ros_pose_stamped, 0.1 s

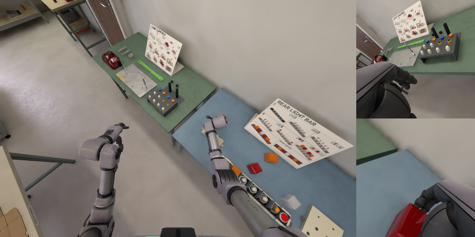R 576 -302 47, 0 0 -100, 78 -63 0, 51, tips 15 14 124, 23 80 125, 5 80 125, -11 40 62, -27 37 56. L 400 309 232, 0 0 -100, -100 0 0, 96, tips 15 12 123, 26 -105 124, 5 -106 125, -16 -106 122, -40 -102 103. Base. Head 0 66. Camera 220 0 892, 41 0 -91, 0 -100 0
right_pose: {position: {x: 0.5758, y: -0.3023, z: 0.0474}, orientation: {x: 0.902, y: 0.432, z: -0.002, w: 0.000}}
right_gripper: {position: 0.0505}
right_thumb: {thumb_x: 0.0147, thumb_y: 0.0144, thumb_z: 0.1242}
right_index: {index_x: 0.0235, index_y: 0.0797, index_z: 0.1252}
right_middle: {middle_x: 0.0050, middle_y: 0.0801, middle_z: 0.1253}
right_ring: {ring_x: -0.0114, ring_y: 0.0399, ring_z: 0.0622}
right_little: {little_x: -0.0271, little_y: 0.0375, little_z: 0.0561}
left_pose: {position: {x: 0.4003, y: 0.3094, z: 0.2315}, orientation: {x: 0.707, y: -0.707, z: 0.000, w: 0.000}}
left_gripper: {position: 0.0960}
left_thumb: {thumb_x: 0.0150, thumb_y: 0.0120, thumb_z: 0.1231}
left_index: {index_x: 0.0259, index_y: -0.1055, index_z: 0.1244}
left_middle: {middle_x: 0.0050, middle_y: -0.1062, middle_z: 0.1253}
left_ring: {ring_x: -0.0161, ring_y: -0.1063, ring_z: 0.1217}
left_little: {little_x: -0.0397, little_y: -0.1020, little_z: 0.1032}
base: {forward: 0.0000, left: 0.0000, turn_left: 0.000}
head: {pan: 0.001, tilt: 1.149}

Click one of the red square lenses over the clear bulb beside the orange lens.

right_pose: {position: {x: 0.5759, y: -0.3023, z: 0.0744}, orientation: {x: 0.902, y: 0.432, z: -0.001, w: 0.000}}
right_gripper: {position: 0.0354}
right_thumb: {thumb_x: 0.0169, thumb_y: 0.0402, thumb_z: 0.1192}
right_index: {index_x: 0.0225, index_y: 0.0659, index_z: 0.1232}
right_middle: {middle_x: 0.0050, middle_y: 0.0652, middle_z: 0.1213}
right_ring: {ring_x: -0.0114, ring_y: 0.0399, ring_z: 0.0595}
right_little: {little_x: -0.0271, little_y: 0.0375, little_z: 0.0541}
left_thumb: {thumb_x: 0.0150, thumb_y: 0.0119, thumb_z: 0.1231}
left_index: {index_x: 0.0259, index_y: -0.1054, index_z: 0.1244}
base: {forward: 0.0000, left: -0.0001, turn_left: 0.000}
